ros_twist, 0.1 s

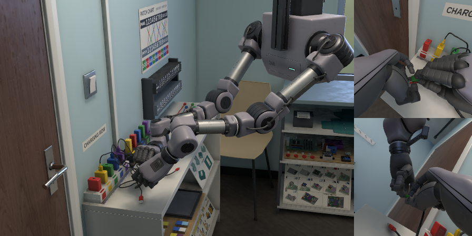R 711 48 98, 59 60 -54, 34 42 84, 0, tips 21 38 125, 21 54 121, 5 34 76, -11 32 67, -26 33 61. L 712 63 81, -6 -57 -82, -98 -11 15, 13, tips 15 -27 108, 23 -66 110, 5 -44 73, -11 -40 65, -27 -38 59. Base. Camera 1202 1315 785, -41 -84 -34, -89 45 -3

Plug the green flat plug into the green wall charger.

right_twist: {linear: {x: 0.000, y: 0.000, z: 0.000}, angular: {x: 0.00, y: 0.00, z: 0.00}}
right_gripper: {position: 0.000}
right_thumb: {thumb_x: 0.000, thumb_y: 0.000, thumb_z: 0.000}
right_index: {index_x: 0.000, index_y: 0.000, index_z: 0.000}
right_middle: {middle_x: 0.000, middle_y: 0.000, middle_z: 0.000}
right_ring: {ring_x: 0.000, ring_y: 0.000, ring_z: 0.000}
right_little: {little_x: 0.000, little_y: 0.000, little_z: 0.000}
left_twist: {linear: {x: -0.002, y: 0.022, z: 0.000}, angular: {x: 0.00, y: 0.00, z: 0.00}}
left_gripper: {position: 0.013}
left_thumb: {thumb_x: 0.000, thumb_y: 0.000, thumb_z: 0.000}
left_index: {index_x: 0.000, index_y: 0.000, index_z: 0.000}
left_middle: {middle_x: 0.000, middle_y: 0.001, middle_z: 0.010}
left_ring: {ring_x: 0.000, ring_y: 0.000, ring_z: 0.000}
left_little: {little_x: 0.000, little_y: 0.000, little_z: 0.000}
cmd_vel: {linear: {x: 0.000, y: 0.000}, angular: {z: 0.00}}
